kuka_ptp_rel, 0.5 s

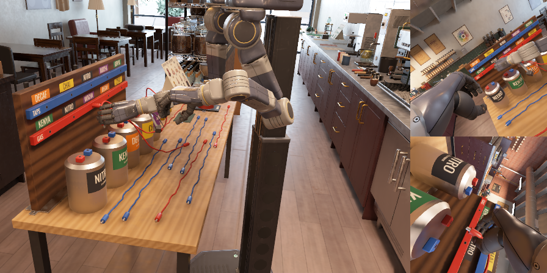R joints -17 4 -24 86 -67 -36 -6, 533 -21 284, 82 -50 -29, 52 86 0, 11, tips 15 36 123, 20 63 125, 3 62 126, -12 57 122, -27 58 109. L joints -4 -27 65 129 90 -91 -58, 285 269 395, 37 -30 -88, -78 41 -47, 26, tips 15 -26 125, 21 -67 125, 4 -68 125, -12 -68 121, -28 -70 109. Torso joints 826. Base. Camera 327 1263 734, -13 -92 -37, -99 12 4

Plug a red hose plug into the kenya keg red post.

R: PTP_REL {A1 -1.50, A2 -0.51, A3 -1.78, A4 -9.18, A5 -23.80, A6 -2.70, A7 18.49}
R: GRIP(0.0)
L: GRIP(26.7)
